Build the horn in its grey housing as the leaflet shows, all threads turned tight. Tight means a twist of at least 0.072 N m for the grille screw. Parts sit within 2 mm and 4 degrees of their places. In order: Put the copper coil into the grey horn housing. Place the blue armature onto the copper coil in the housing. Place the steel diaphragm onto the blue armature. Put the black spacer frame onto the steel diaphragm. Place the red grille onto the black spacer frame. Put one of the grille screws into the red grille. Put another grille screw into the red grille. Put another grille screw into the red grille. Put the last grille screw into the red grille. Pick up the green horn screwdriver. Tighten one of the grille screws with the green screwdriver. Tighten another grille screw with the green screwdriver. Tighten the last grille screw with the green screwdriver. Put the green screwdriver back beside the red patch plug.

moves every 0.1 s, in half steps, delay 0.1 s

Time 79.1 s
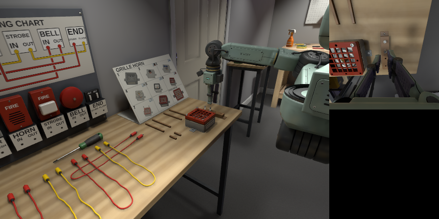C526 R556592461501600500567500575017e634545417

hold
hold
hold
R500508500
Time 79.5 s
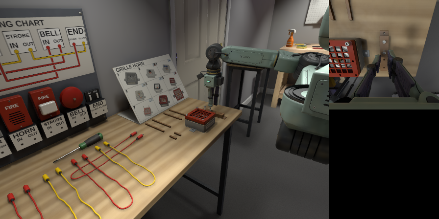C526 R557594461501600500566499575017e634545417

R500516500
R500520500
R500518500501500502500
R500516500
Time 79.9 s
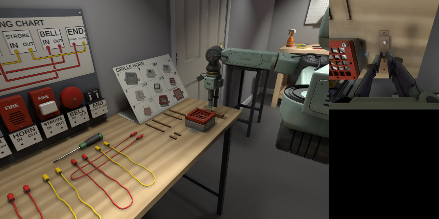C526 R557597461500600500566500575017e634547417

R500514500
R500510500
R500504500
hold
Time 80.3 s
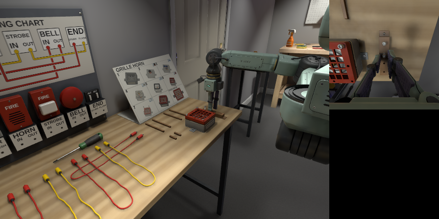C526 R557599461500600500566500575017e635548417

R500498500500500500483
hold
hold
hold
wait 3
